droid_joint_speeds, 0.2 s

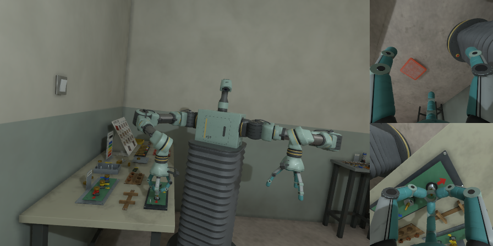R joints 91 26 -106 92 -116 88 -105, 521 -116 48, 0 0 -100, 82 -58 0, 21, tips 0 -19 132, 16 8 131, -16 9 132. L joints 74 90 -69 131 -125 114 -82, 301 423 150, 0 0 -100, 7 -100 0, 142, tips 0 82 147, 71 -41 147, -71 -41 147. Torso joints 342. Base. Camera 1314 357 488, -90 -43 -11, -44 89 11

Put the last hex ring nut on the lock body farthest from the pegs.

[-0.12, -0.02, -0.03, -0.06, -0.06, -0.10, 0.03, 0.96, 0.000, 0.000, 0.000, 0.000, 0.000, 0.000, 0.000, 0.000, 0.000, 0.00, 0.00, 0.00, 0.00, 0.00, 0.00, 0.00, 0.00, 0.000, 0.000, 0.000, 0.000, 0.000, 0.000, 0.000, 0.000, 0.000, 0.000, 0.000, 0.000, 0.00]
